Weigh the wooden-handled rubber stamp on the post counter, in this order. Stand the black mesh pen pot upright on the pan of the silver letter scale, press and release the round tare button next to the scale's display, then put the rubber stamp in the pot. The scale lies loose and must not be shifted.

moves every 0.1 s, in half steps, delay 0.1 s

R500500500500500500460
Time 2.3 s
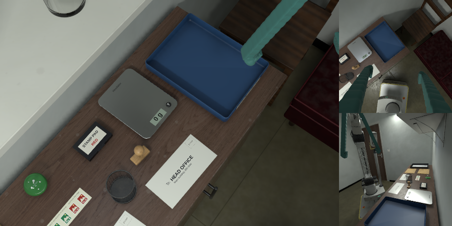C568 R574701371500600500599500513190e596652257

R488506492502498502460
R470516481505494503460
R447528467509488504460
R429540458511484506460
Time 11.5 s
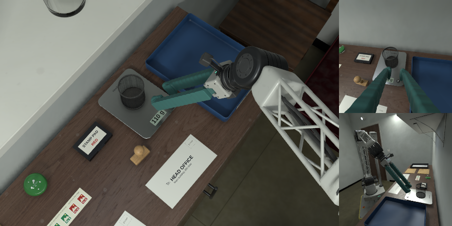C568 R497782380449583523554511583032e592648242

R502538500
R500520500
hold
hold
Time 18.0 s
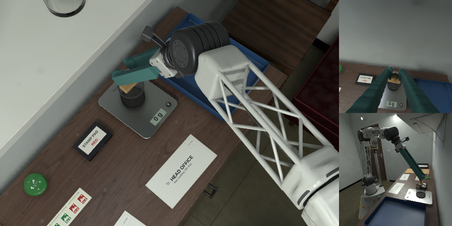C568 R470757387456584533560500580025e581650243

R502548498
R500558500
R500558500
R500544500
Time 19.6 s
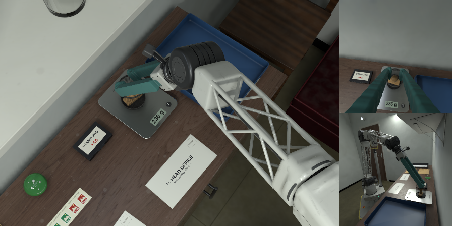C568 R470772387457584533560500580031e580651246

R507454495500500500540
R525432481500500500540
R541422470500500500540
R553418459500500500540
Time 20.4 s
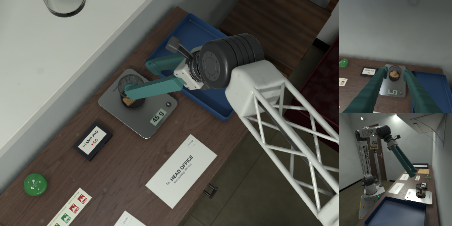C568 R484747376456583534560500580076e592646229

hold
hold
hold
hold
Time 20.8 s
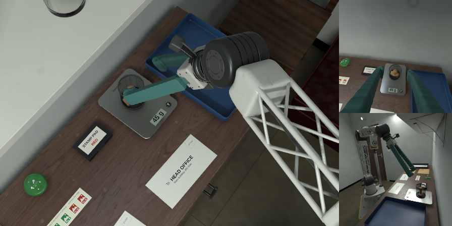C568 R485746376456584533560500580100e592645229

hold
hold
hold
hold
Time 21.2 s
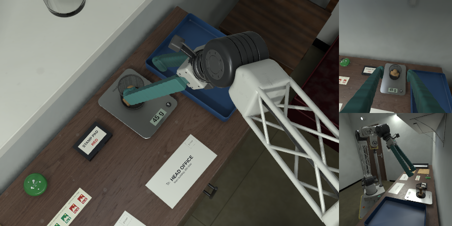C568 R485746376457584533560500580100e592646229

hold
hold
hold
hold
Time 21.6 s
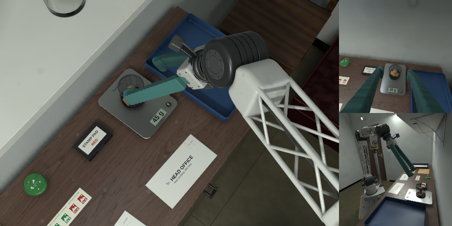C568 R485746376457584533560500580100e592646229

done
